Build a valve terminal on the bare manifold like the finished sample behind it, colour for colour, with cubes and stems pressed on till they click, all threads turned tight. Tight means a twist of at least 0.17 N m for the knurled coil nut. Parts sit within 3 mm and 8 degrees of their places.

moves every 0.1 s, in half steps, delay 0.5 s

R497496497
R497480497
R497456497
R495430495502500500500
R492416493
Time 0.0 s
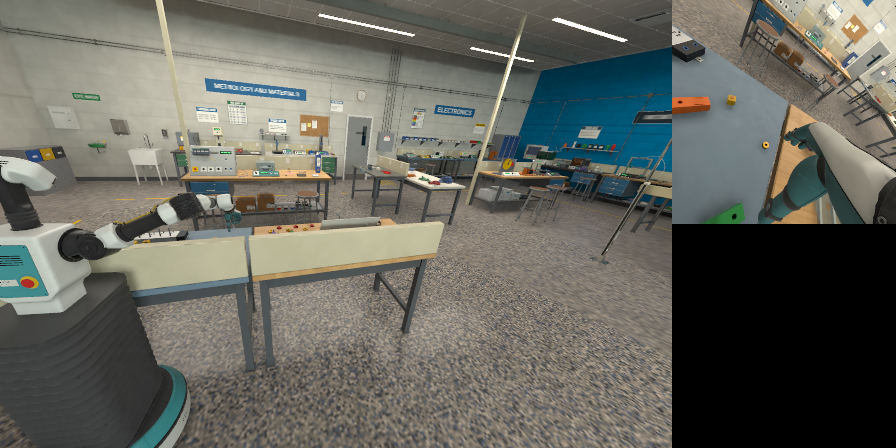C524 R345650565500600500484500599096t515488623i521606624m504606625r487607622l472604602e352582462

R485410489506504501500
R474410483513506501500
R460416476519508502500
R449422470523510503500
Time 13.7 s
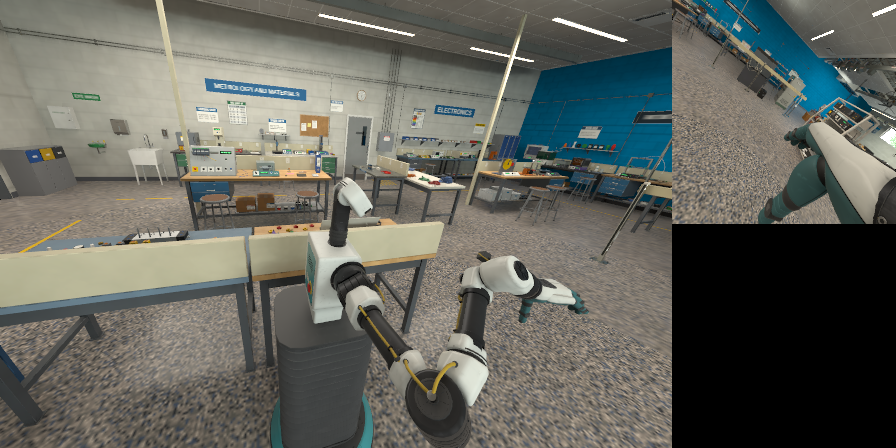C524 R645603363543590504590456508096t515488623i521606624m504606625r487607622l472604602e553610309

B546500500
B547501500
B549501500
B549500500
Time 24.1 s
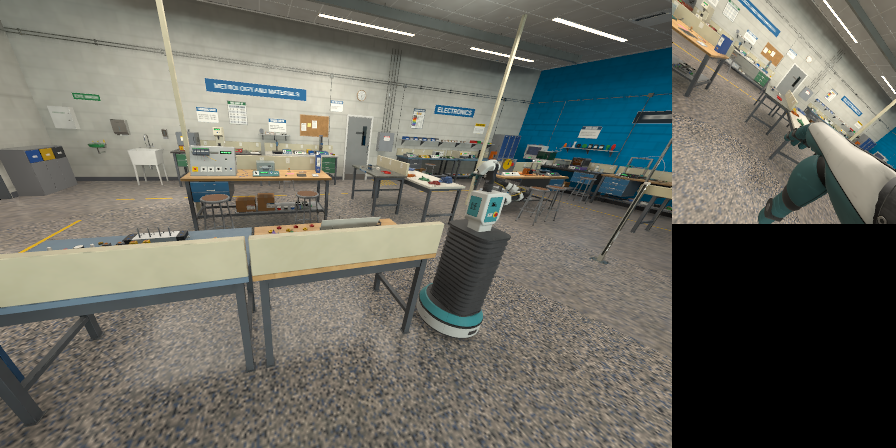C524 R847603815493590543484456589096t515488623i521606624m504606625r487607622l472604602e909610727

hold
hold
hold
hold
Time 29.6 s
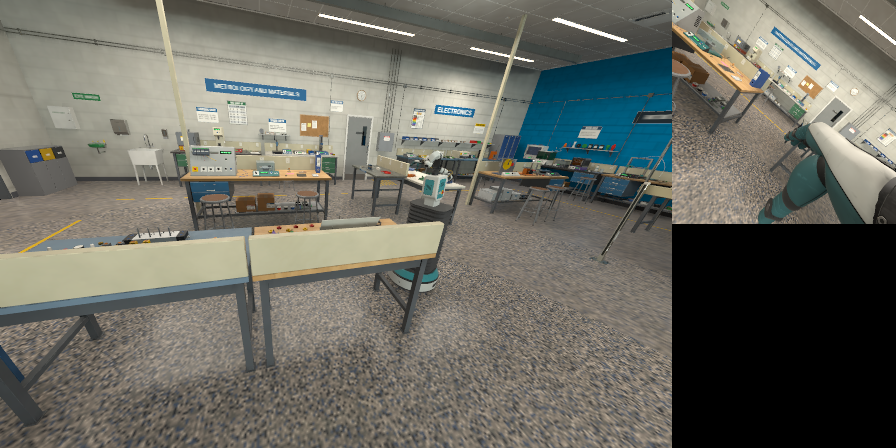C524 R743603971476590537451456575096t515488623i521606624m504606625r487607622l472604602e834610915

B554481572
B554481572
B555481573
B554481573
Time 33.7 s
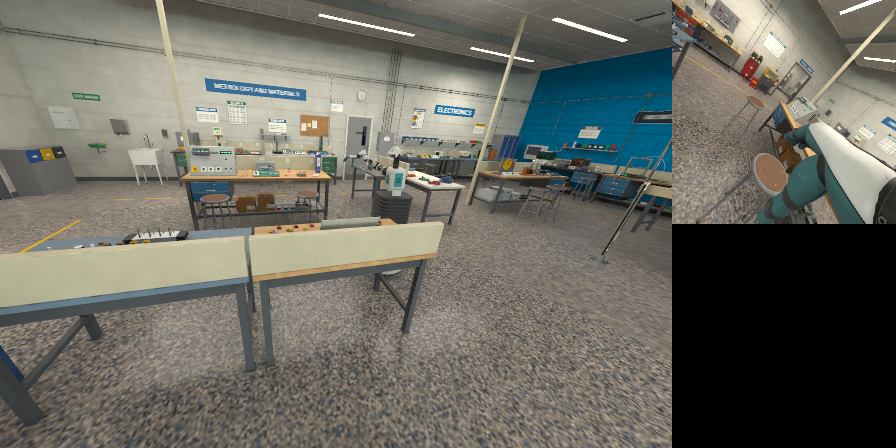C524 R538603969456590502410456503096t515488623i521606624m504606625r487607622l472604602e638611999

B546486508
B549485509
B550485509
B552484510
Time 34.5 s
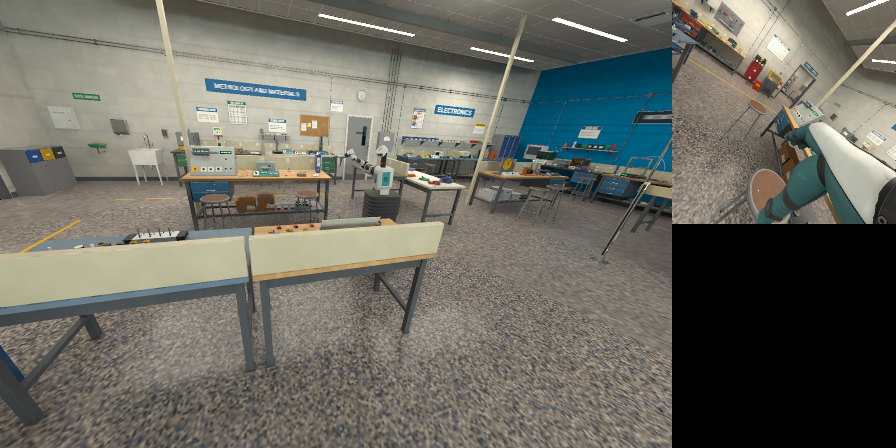C524 R499603968456590500410456500096t515488623i521606624m504606625r487607622l472604602e599611999

B552485510
B550485509
B546485508
B544486508
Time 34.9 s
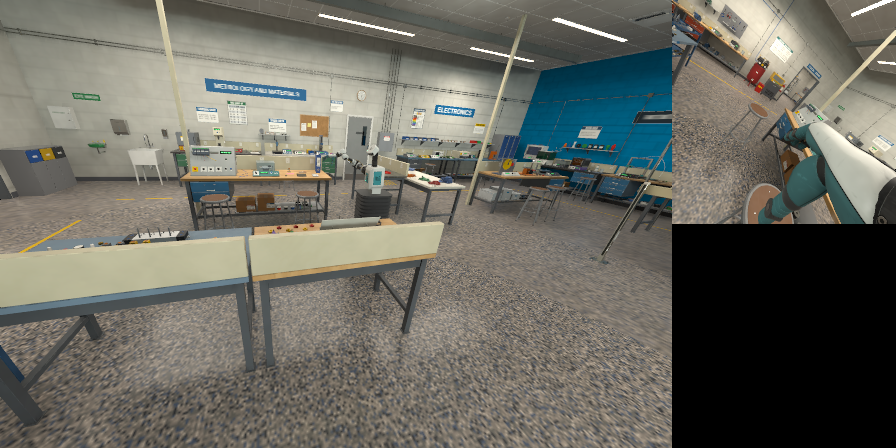C524 R473603966456590499410456497096t515488623i521606624m504606625r487607622l472604602e572610999

B540488507
B537489506
B532490506
B527491505
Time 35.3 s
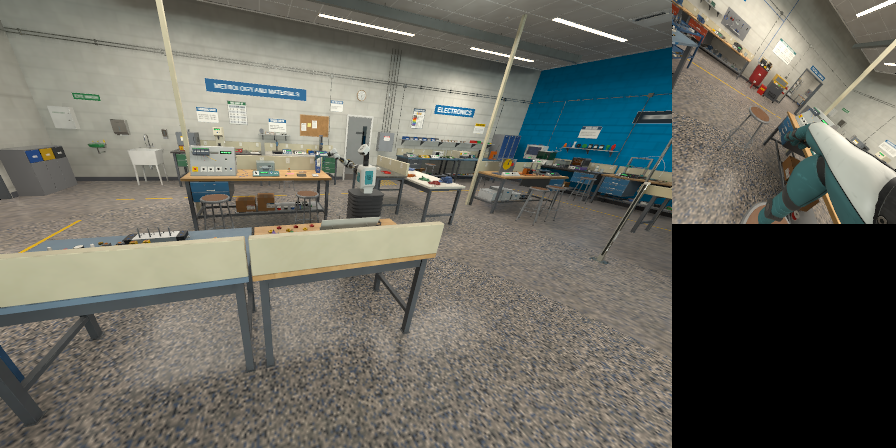C524 R447603963457590497410457494096t515488623i521606624m504606625r487607622l472604602e545610999

B522493504
B517495503
B511496502
B506498501
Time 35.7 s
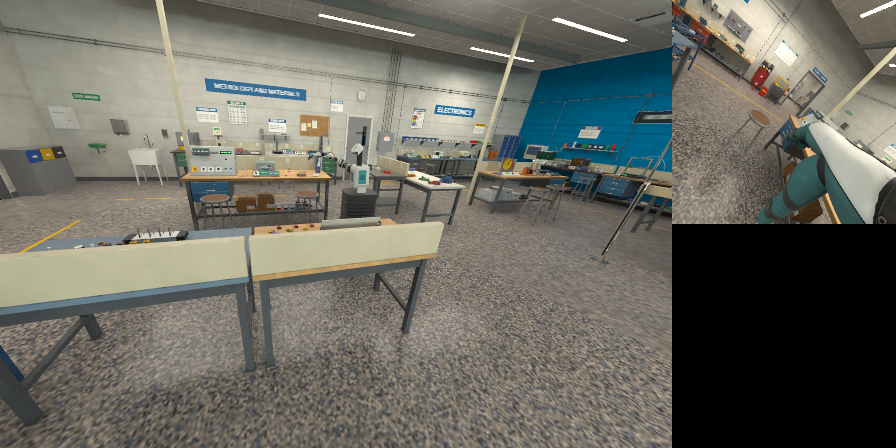C524 R428603961457590496410457493096t515488623i521606624m504606625r487607622l472604602e524610999

B503499501
B503500501
B507499501
B511498502
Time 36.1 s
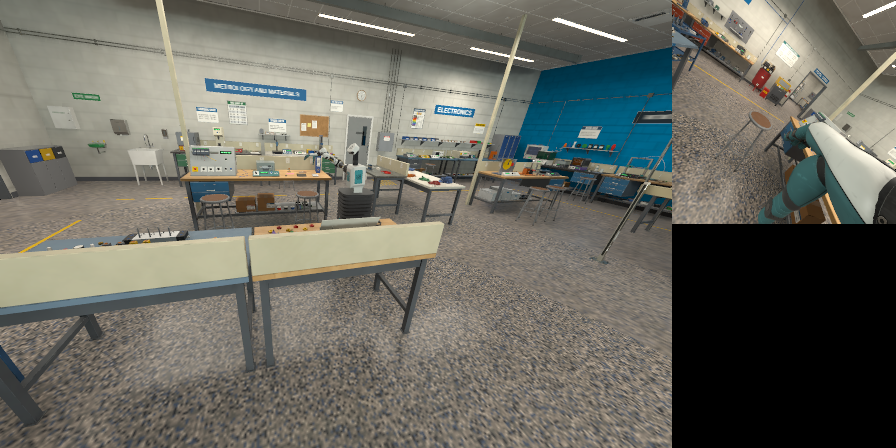C524 R418603960457590496410457492096t515488623i521606624m504606625r487607622l472604602e511610999

B515497503
B518497504
R495498495 B522496505
B525496505
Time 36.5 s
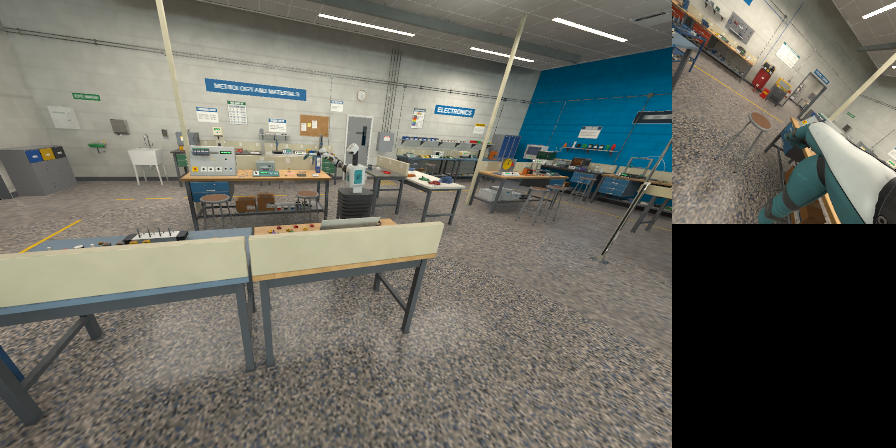C524 R417603959456590496411456491096t515488623i521606624m504606625r487607622l472604602e509610999

B529495506
B532495507
B535494508
B538494508
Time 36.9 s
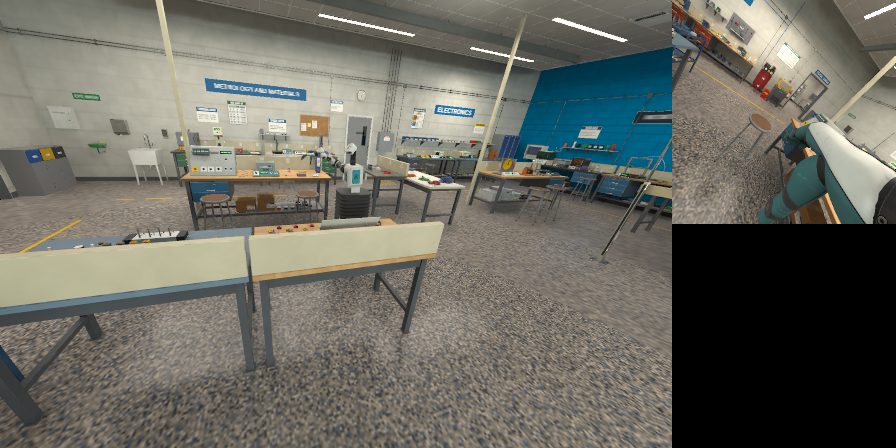C524 R410603958457590495411456491096t515488623i521606624m504606625r487607622l472604602e502611999

B540494508
B543493509
B545492510
B547492510
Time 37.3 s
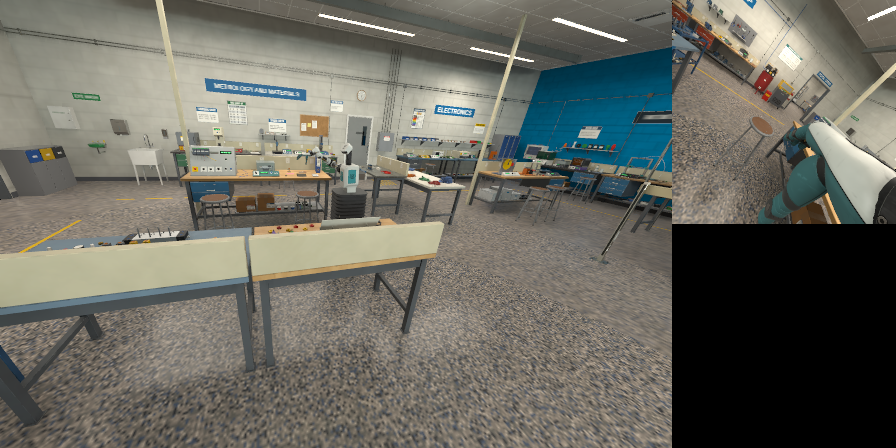C524 R395603952457590494411456489096t515488623i521606624m504606625r487607622l472604602e487611999

B549493511
B550492511
B552492511
B553491511
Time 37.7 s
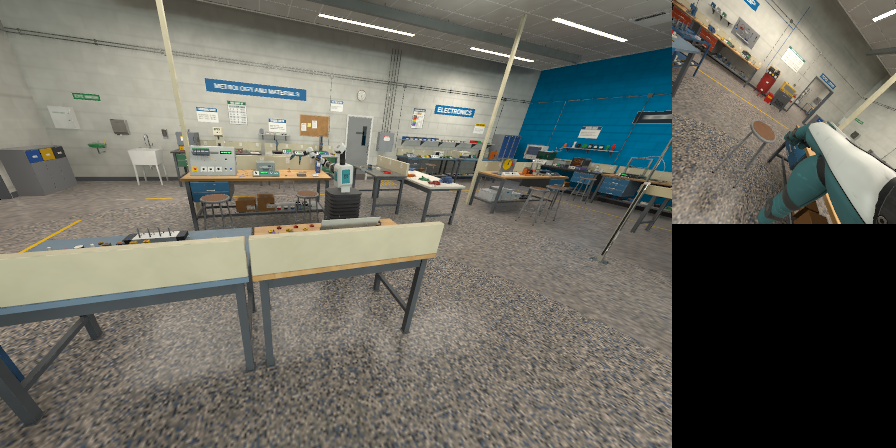C524 R375603945457590493411456486096t515488623i521606624m504606625r487607622l472604602e467611999

B555491512
B554491512
B555491512
B555491512
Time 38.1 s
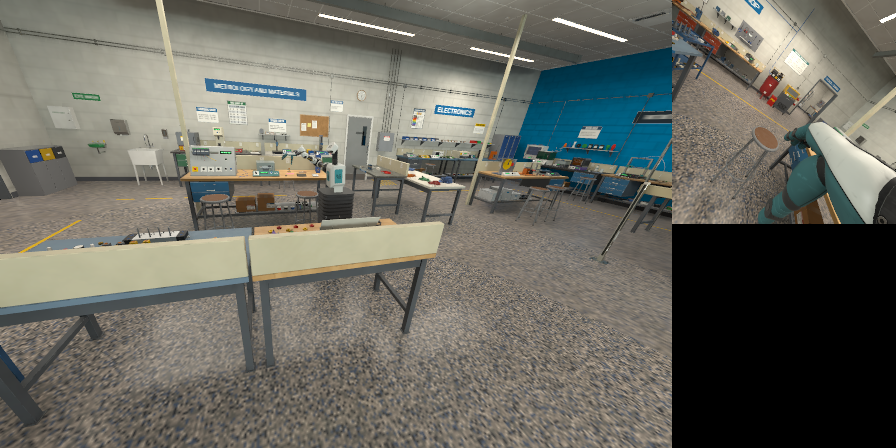C524 R355603938457590492412456484096t515488623i521606624m504606625r487607622l472604602e442611999

B555491512
B555492512
B554492511
B552492511
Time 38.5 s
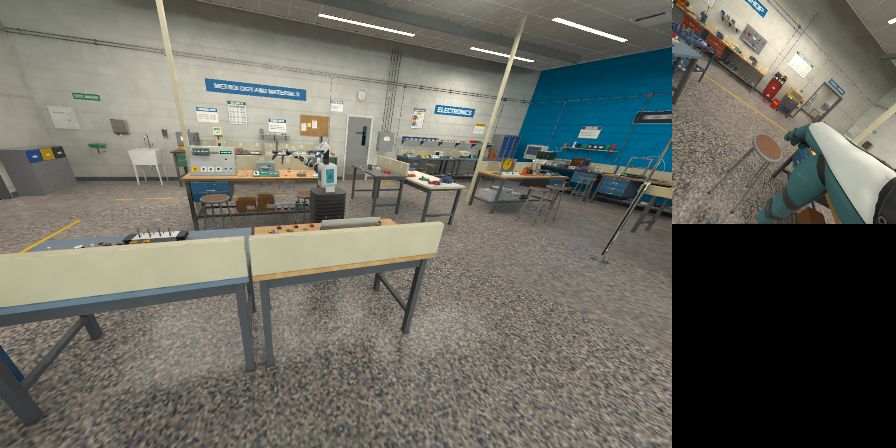C524 R326603926458590490412457480096t515488623i521606624m504606625r487607622l472604602e415611993

B552491511
B550492511
B548492510
B547492510
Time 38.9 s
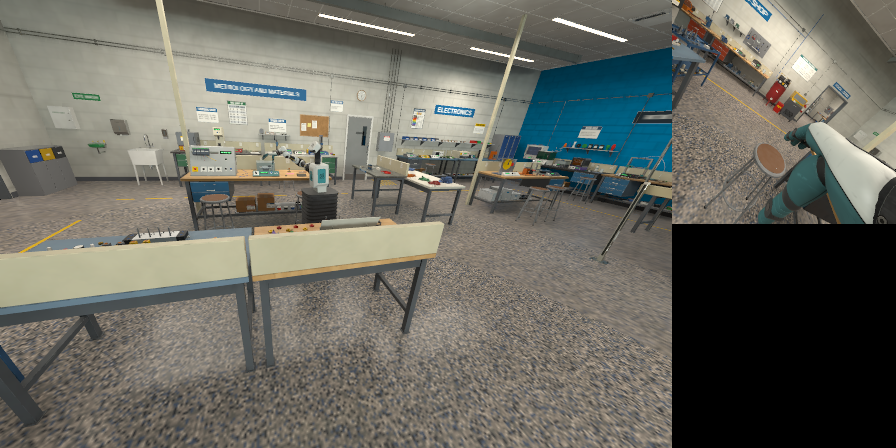C524 R302603914458590489413456477096t515488623i521606624m504606625r487607622l472604602e387611984

B545492510
B542493509
B540494509
B537494508
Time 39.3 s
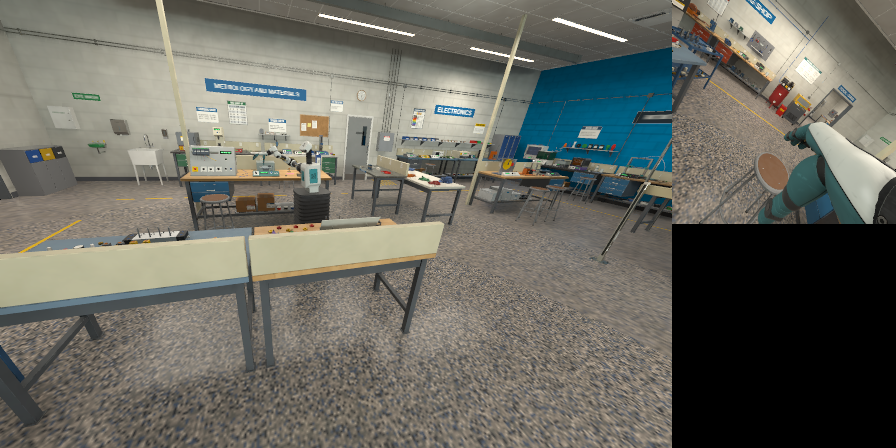C524 R279603902458590488414457474096t515488623i521606624m504606625r487607622l472604602e362611975

B534495507
B531495506
B528495506
B524496506
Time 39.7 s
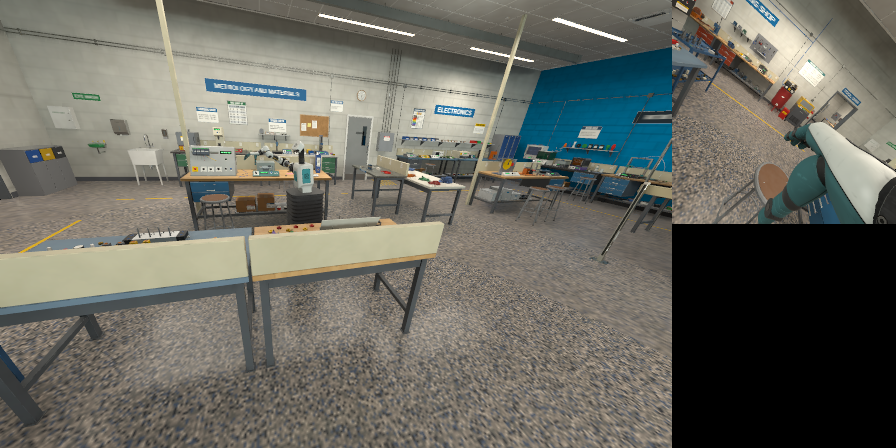C524 R259603892459590486414457472096t515488623i521606624m504606625r487607622l472604602e340611967

B521497505
B518497504
B514497503
B510498502
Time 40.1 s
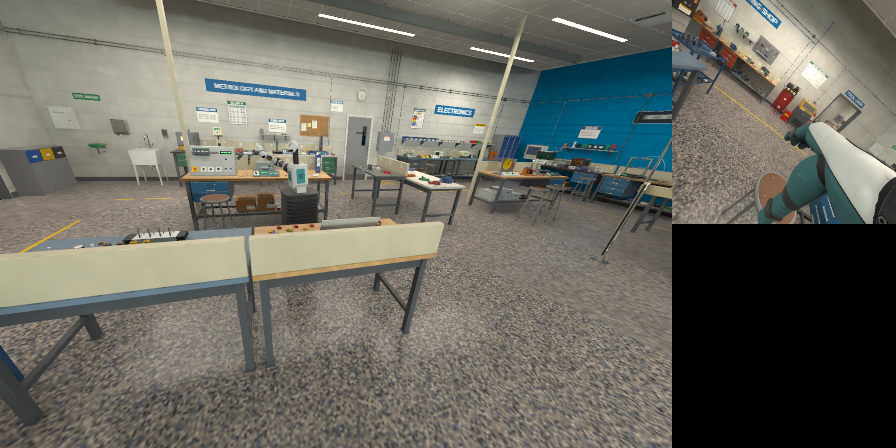C524 R245603883459590486415456470096t515488623i521606624m504606625r487607622l472604602e323611959

B506499501
B503500501
B503498504
B508495512
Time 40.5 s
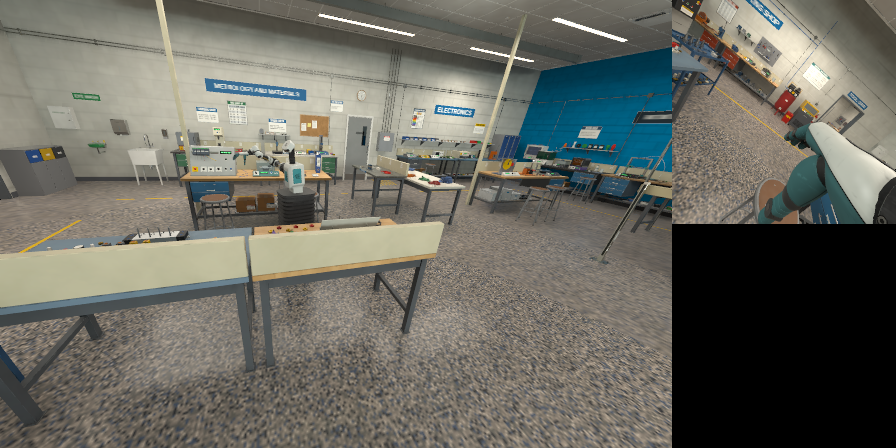C524 R236603877459590485416457469096t515488623i521606624m504606625r487607622l472604602e313611955

B514491523
B521487533
B527484541
B533481550
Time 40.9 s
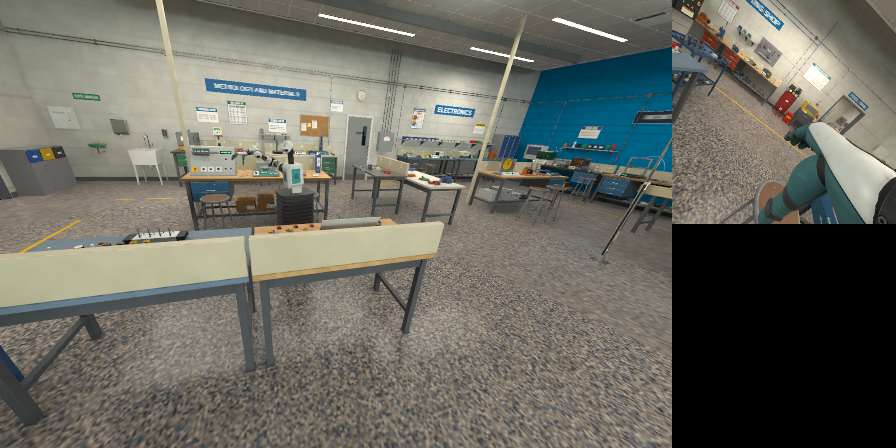C524 R234603876459590485416457468096t515488623i521606624m504606625r487607622l472604602e309611953

B538479558
B541477564
B545475570
B548474574
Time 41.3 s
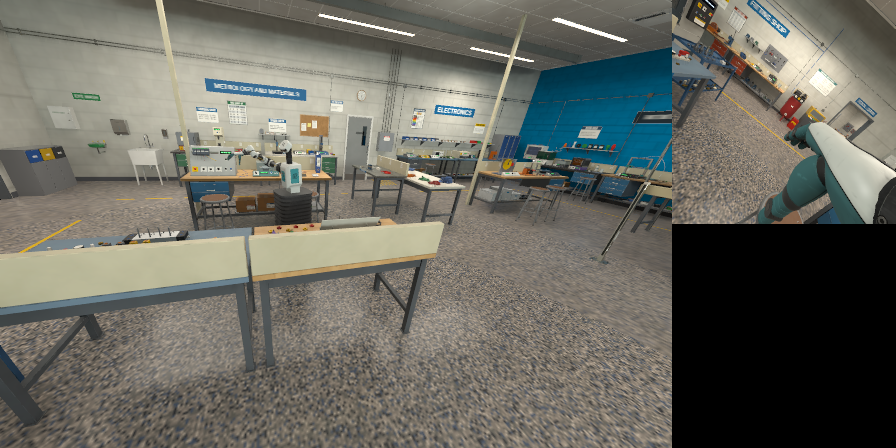C524 R225603865460590481419456462096t515488623i521606624m504606625r487607622l472604602e297611948

B551473577
B553472580
B552472581
B552472580
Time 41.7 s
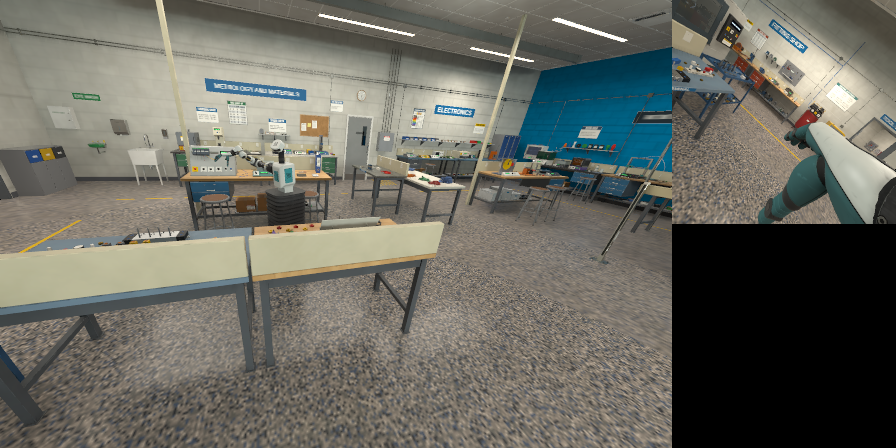C524 R206603833464590475427456448096t515488623i521606624m504606625r487607622l472604602e263611930

B552472579
B550473576
B546475571
B543476567
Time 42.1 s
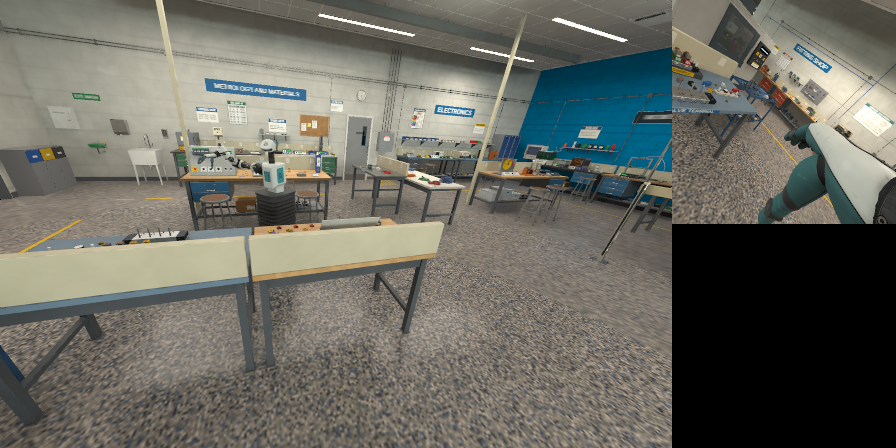C524 R189603788471590467441456432096t515488623i521606624m504606625r487607622l472604602e224610897

B538478560
B534481553
B529484544
B523487535
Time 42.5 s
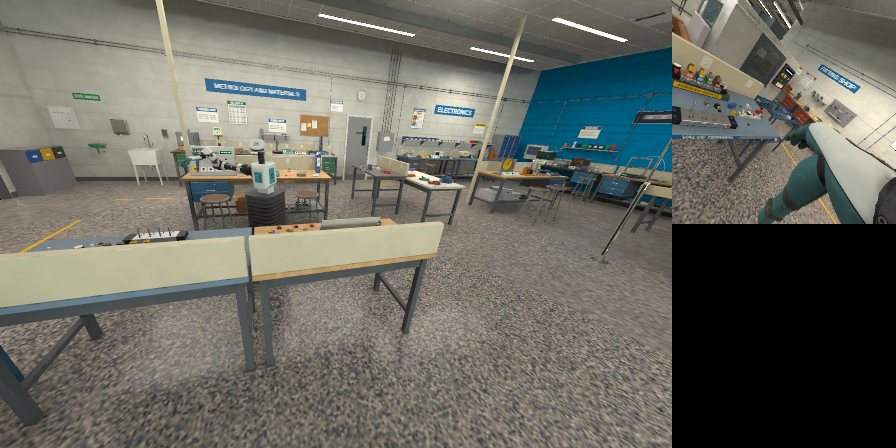C524 R185604741480590461458457420096t515488623i521606624m504606625r487607622l472604602e192610854

B516490527
B510493518
B505497508
hold
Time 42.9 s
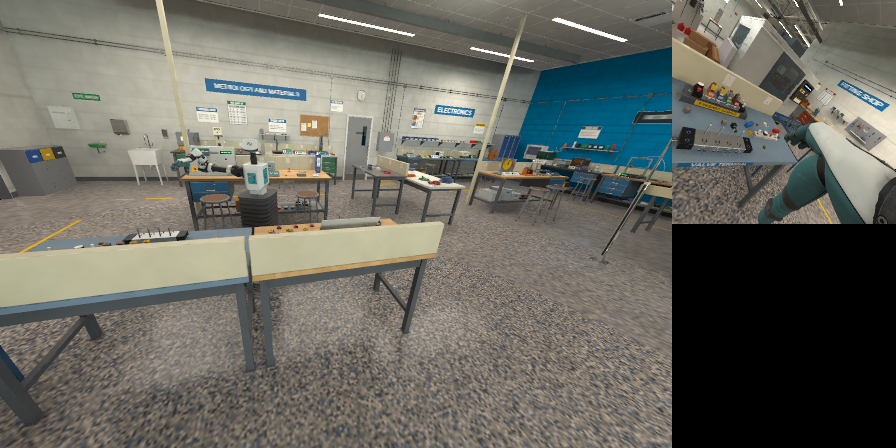C524 R189604705487590459473457414096t515488623i521606624m504606625r487607622l472604602e175610816

hold
hold
hold
hold
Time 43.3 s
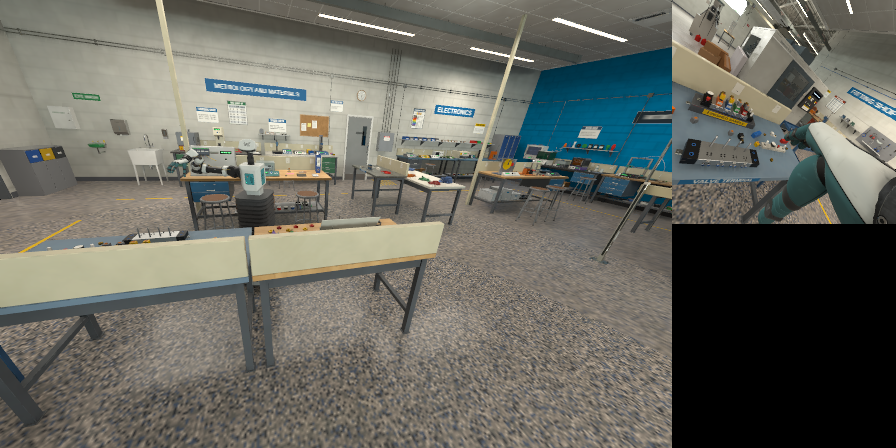C524 R192603691490590458479457412096t515488623i521606624m504606625r487607622l472604602e170610797

hold
hold
hold
hold
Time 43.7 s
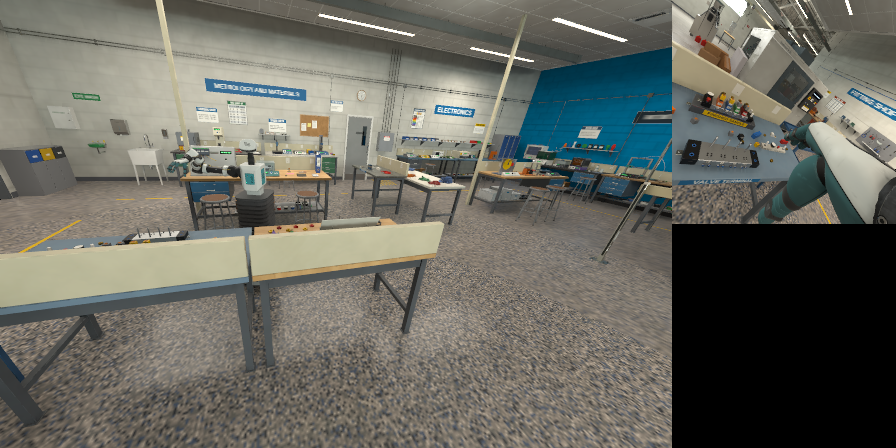C524 R193603692490590458479456412096t515488623i521606624m504606625r487607622l472604602e170611797

hold
hold
hold
hold
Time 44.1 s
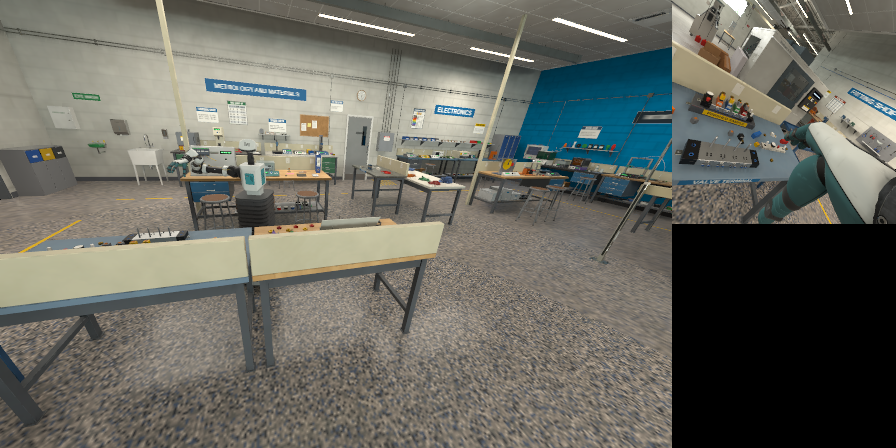C524 R192603691490590458479456412096t515488623i521606624m504606625r487607622l472604602e170611797

R503482497
R503470497
R504472501
R506484501
R503494497
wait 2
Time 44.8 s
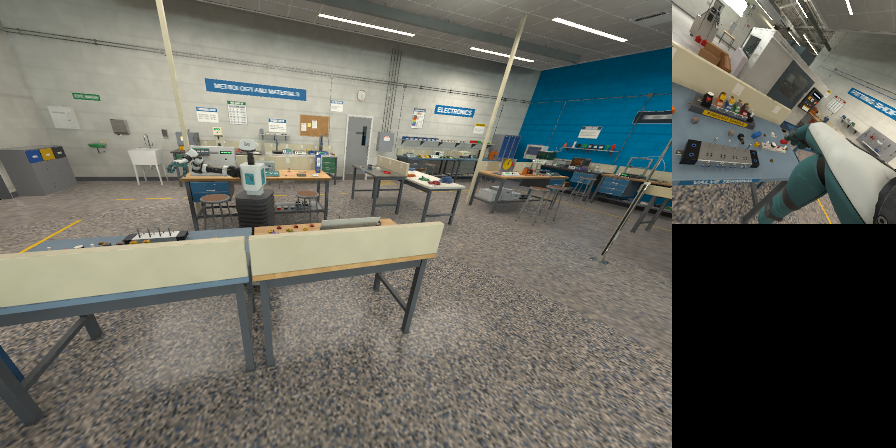C524 R192603691490590458479456412096t515488623i521606624m504606625r487607622l472604602e170607798

hold
hold
R508492498
R508492498
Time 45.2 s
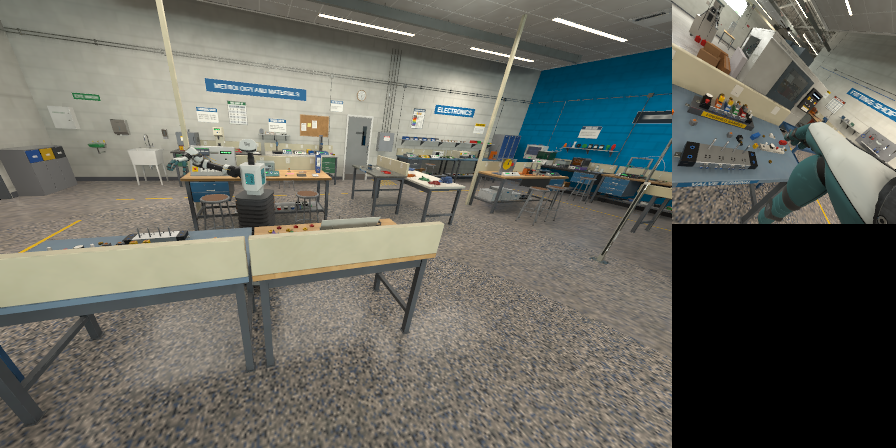C524 R192599692490590458479456412096t515488623i521606624m504606625r487607622l472604602e172598803

R506492499
hold
R504496499
hold
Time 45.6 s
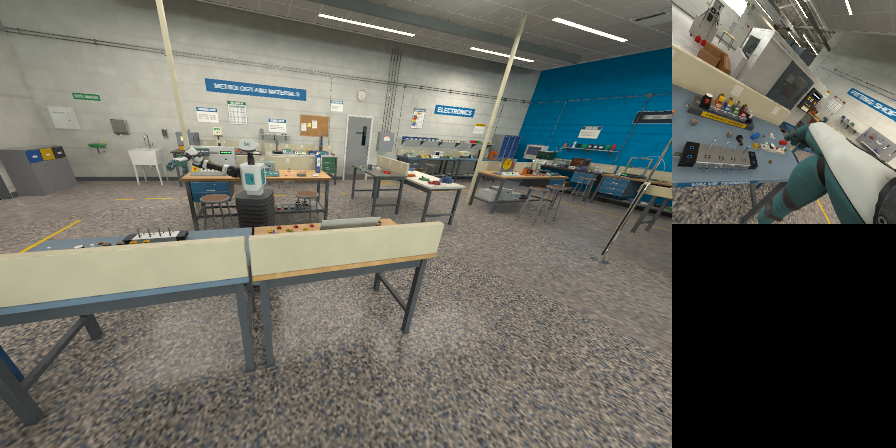C524 R192599691490590458479456412096t515488623i521606624m504606625r487607622l472604602e172598802

hold
hold
Ri501500500m501500500r500484501l500495502
Ri502500500r500456492l502471507
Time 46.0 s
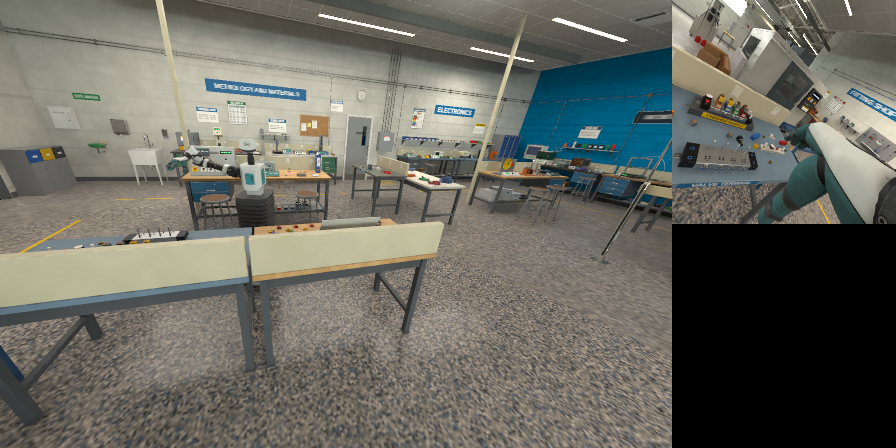C524 R193599691490590458479456412096t515488623i521606624m504606625r487607622l472604602e173595803

Ri502500500m502500500r502439465l506443491
Rr503455448l507443463
Rl504470455
Rl500494469
Rl500500491
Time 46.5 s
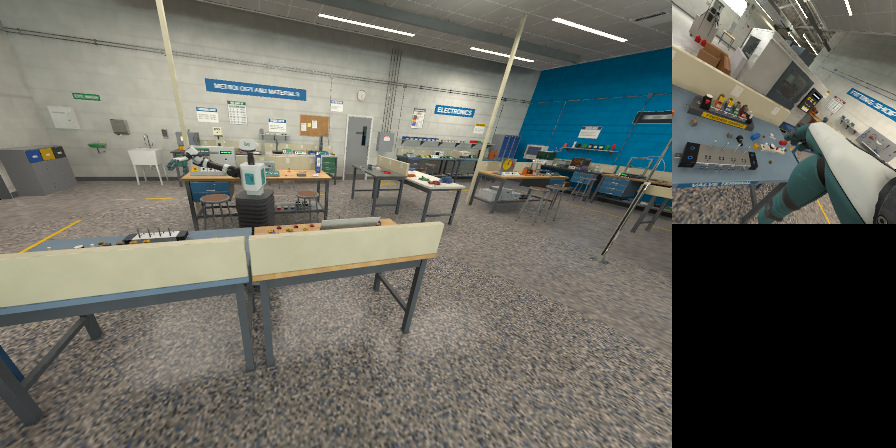C524 R193599691490590458479456412096t515488623i522605624m505606625r487595623l472600604e172595803

Rr500500496l501500496
R500496498
R491492496r500500498
R476488493496502501500r500500499
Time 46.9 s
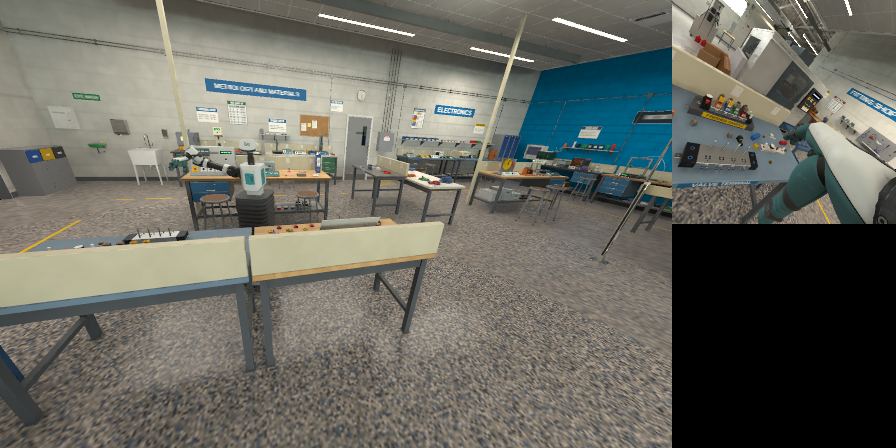C524 R193599691490590458479456412096t515488623i523606624m506606625r490540571l478538567e172595803

R459484492495504503500
R443484490495506503500
R428484487497506503500
R415490485497508503500
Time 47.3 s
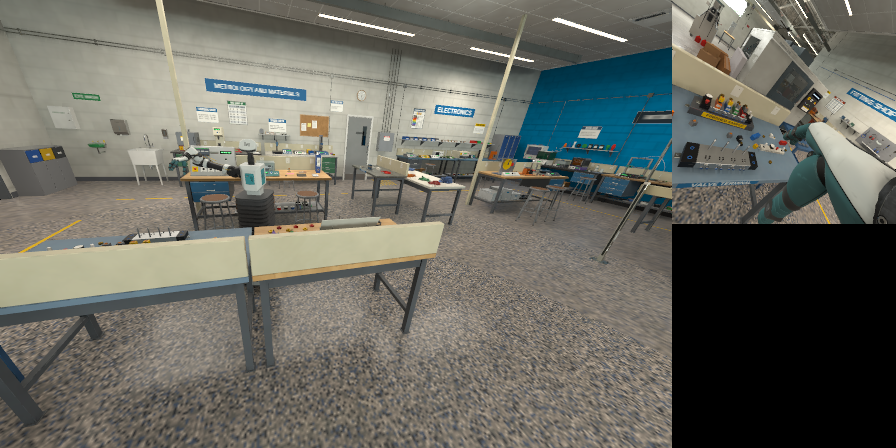C524 R192599691490590458479456412096t515488623i523606624m506606625r490540567l479539560e172595803

R403500486497508505500
R397516487501508504500
R396532483504508501500e504576450
R398550481508506500500e509572445
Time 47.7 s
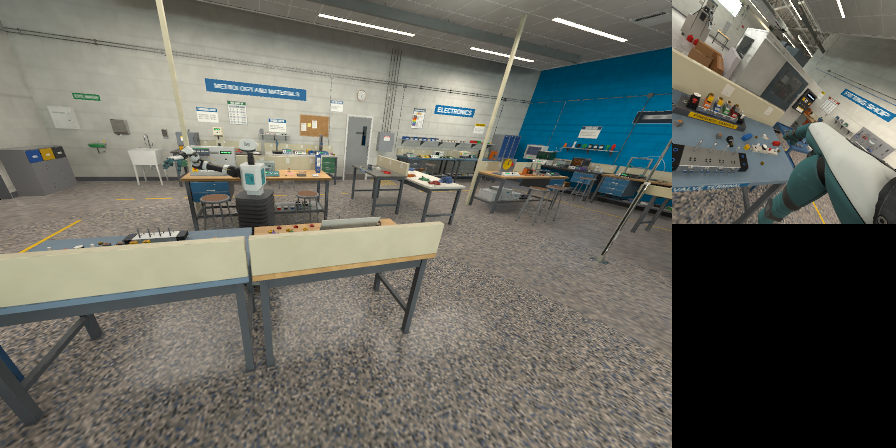C524 R184597690488589455478454414096t515488623i523606624m506606625r490540566l479539560e171602801

R408568479512504499500
R421588474516500499500
R438602470520496498500
R460614464522490495500
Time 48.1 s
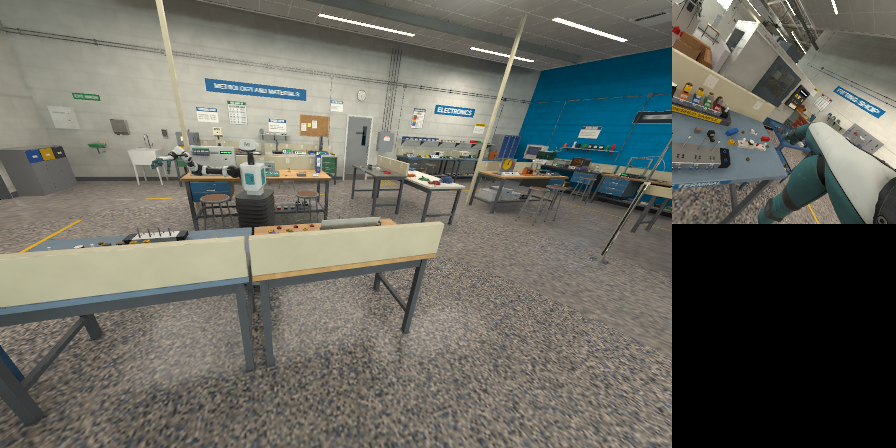C524 R161598687484588455474453416096t515488623i523606624m506606625r490540566l479539560e170614794

R483622459523486495500
R505620456526482497500
R523616456526476497500
R541610454523474495500
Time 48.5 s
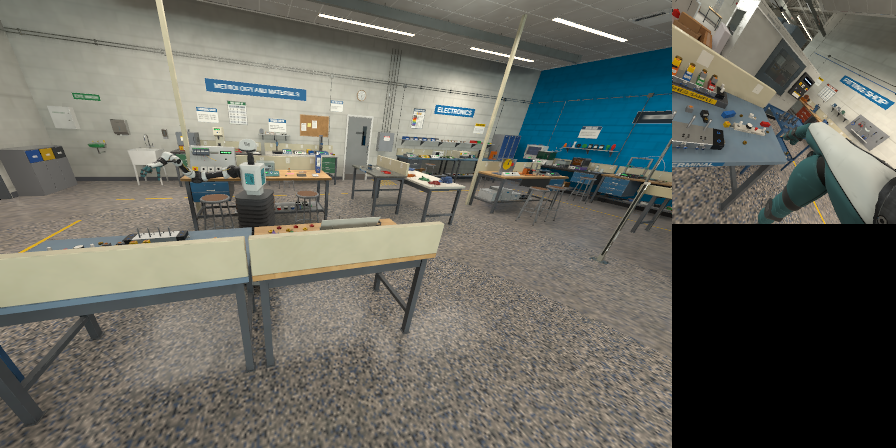C524 R143615682485592464472461412096t515488623i523606624m506606625r490540566l479539560e173629782

R550596459520474496500
R558584463518472496500
R557568469516474497500
R552554477514478497500
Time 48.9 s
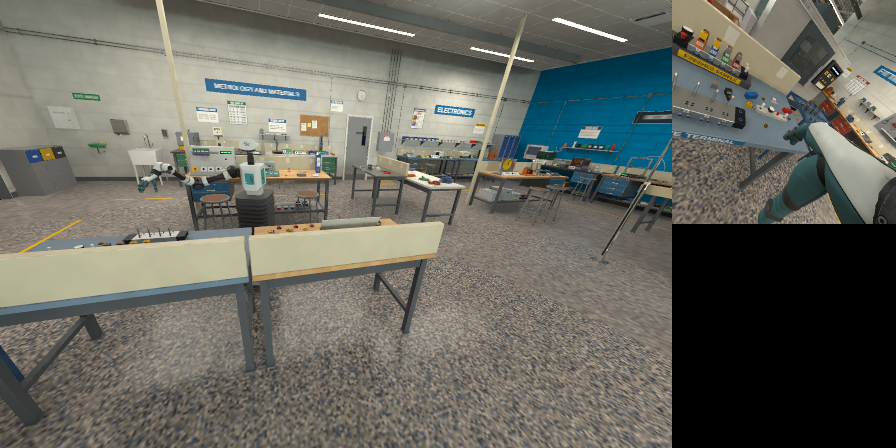C524 R140641673492598480482479404096t515488623i523606624m506606625r490540566l479539560e181640766

R545540482510482498500
R534526489506486499500
R521512493504492499500
R510502500
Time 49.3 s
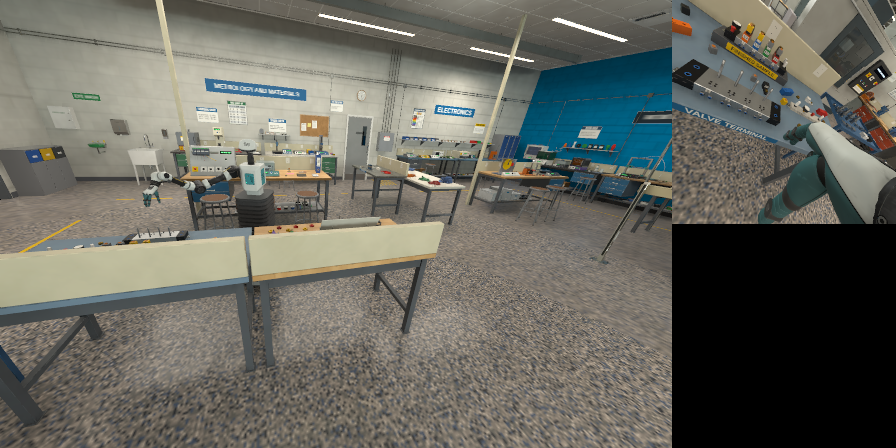C524 R150661665498600493501493400096t515488623i523606624m506606625r490540566l479539560e191645753

hold
hold
hold
hold
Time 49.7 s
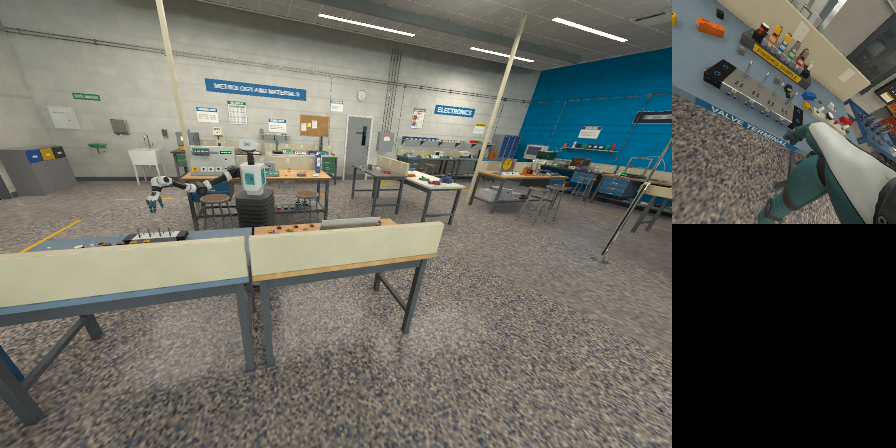C524 R158669662500600499513499401096t515488623i523606624m506606625r490540566l479539560e197646747

hold
R501496504
R501496506
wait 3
R503518503t500505501i500493501m500494500
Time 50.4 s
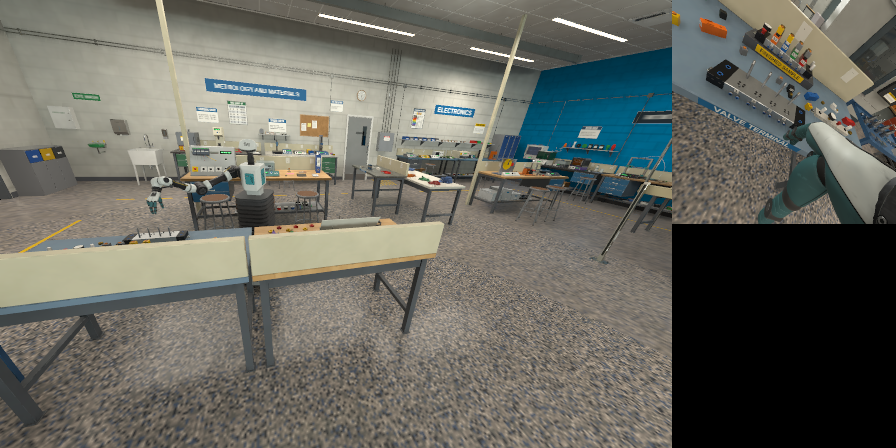C524 R159670661500600500514500401096t515488623i523606624m506606625r490540566l479539560e198646746

R502540502t500512501i500485501m500488500
R502550502t500513501i500486501m500488500
R502540502498500500500t500513500i501489500m500488500
R503522503t500512500i501489500m500488500
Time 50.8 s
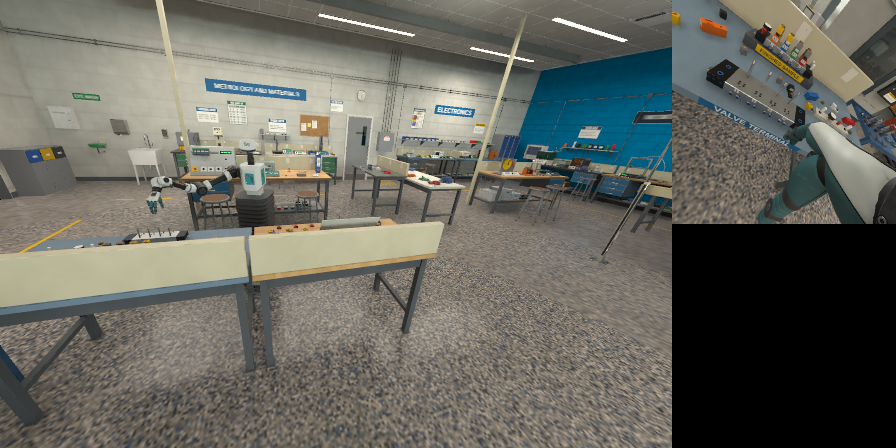C524 R159670662500600500514500401096t515488623i523606624m506606625r490540566l479539560e198646746

Rt500512500i500490500m500488500
R503496503i499498500m500497500l500500499
Rt501527496i499488499m500488498r500501498l500501498
Rt500506499i500495499m500495499r500501499l500501500
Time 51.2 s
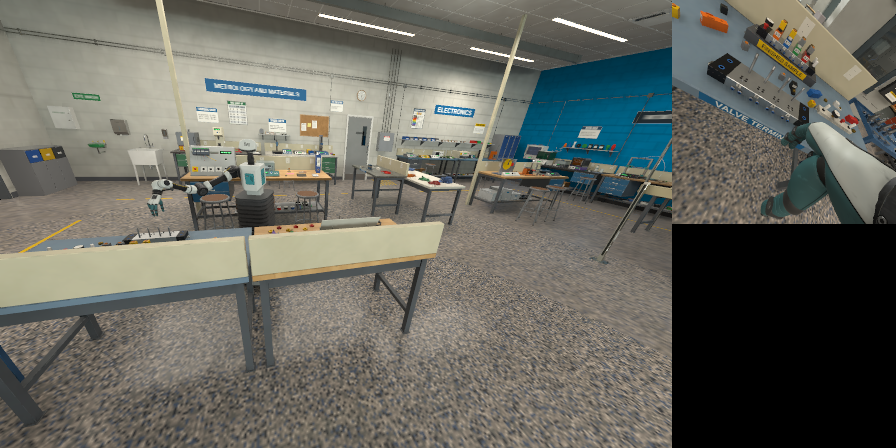C524 R159677661500600500514500401080t515499624i523592626m506595625r490540566l479539560e198649747

Rt500495500i501501500m500499500l500500501 B501499500
Rr500500501 B503495502
B506490503
B510484505
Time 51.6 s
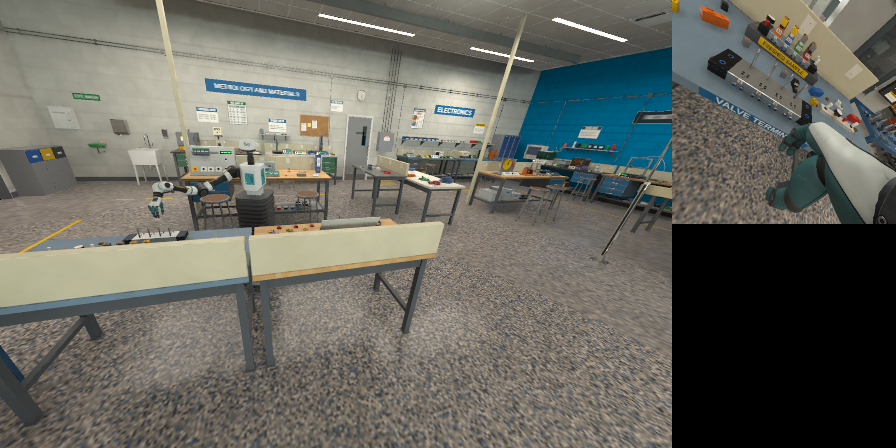C524 R159681662500600500514500401054t515513624i524581626m506583625r490540566l479539560e198650749

R498498500 B514479506
B517474508
B521469510
B523465511
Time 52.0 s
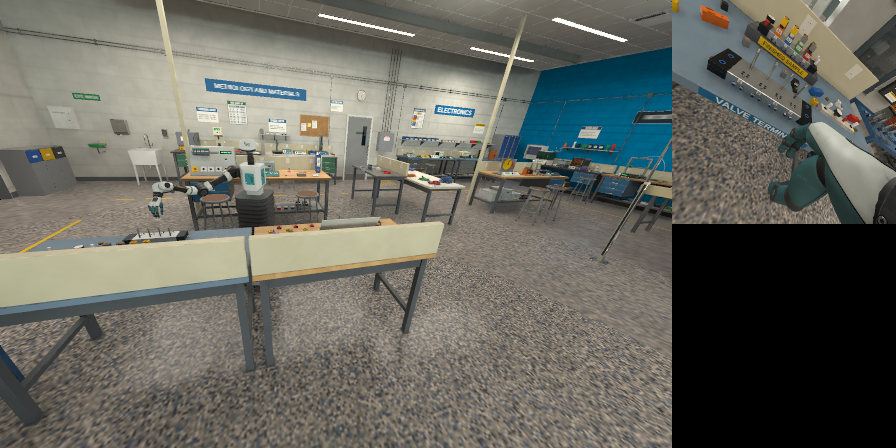C524 R158680661500600500514500401047t515517624i524579625m506579625r490540566l479539560e197650748

B526460512
B529456514
B531453515
B534449516
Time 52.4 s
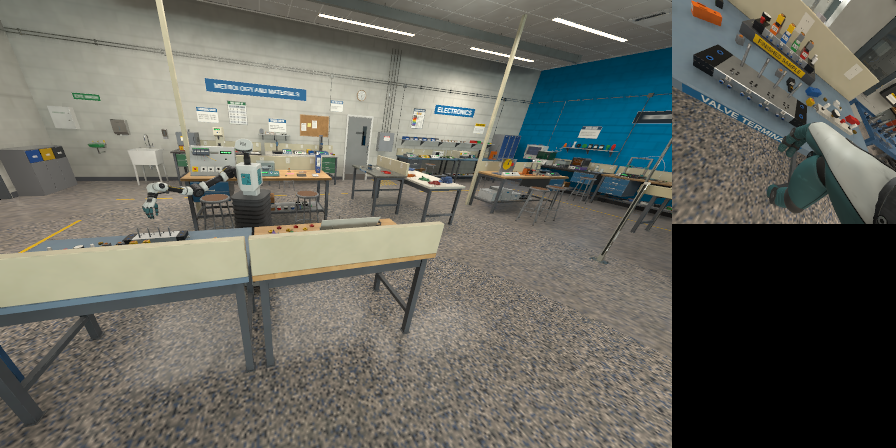C524 R152681653500600500516500401050t515515624i524580626m506579625r490540566l479539560e190650741

B536446516
B537445517
B538442518
B539441519
